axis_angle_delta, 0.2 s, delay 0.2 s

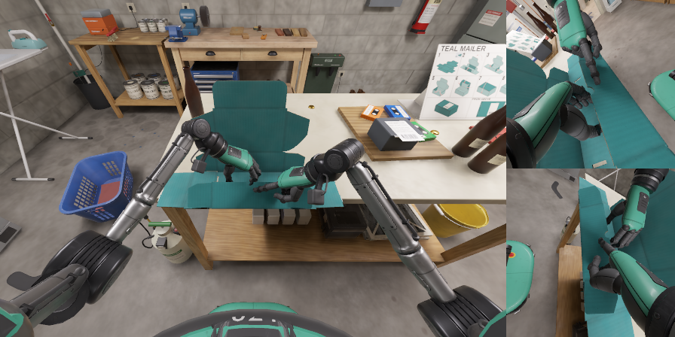R 381 -107 928, -10 -14 -99, 52 84 -17, 0, tips 32 81 83, 37 148 89, 6 40 64, -10 38 59, -21 37 55. L 465 37 918, 1 0 -100, -3 100 0, 49, tips 15 -15 125, 21 -78 126, 4 -79 125, -13 -80 122, -27 -82 109. Base. Head 0 45. Camera 97 0 1385, 67 0 -74, 0 -100 0

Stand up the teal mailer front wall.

right position: 0.3 -0.3 -0.8; rotation: -0.77 0.47 -0.44 3.6; index: -1.2 -0.3 0.5; middle: 0.0 0.0 0.0; ring: 0.0 0.0 0.0; little: 0.1 0.0 0.0
left position: 0.2 0.1 -0.7; rotation: 0.79 0.61 0.08 0.5; gripper: 5.1; thumb: 0.0 0.0 -0.1; index: 0.0 -0.2 0.0; middle: -0.1 0.0 0.0; ring: 0.0 0.1 0.0; little: 0.0 0.0 0.0
base: 0.0 0.0 0.0
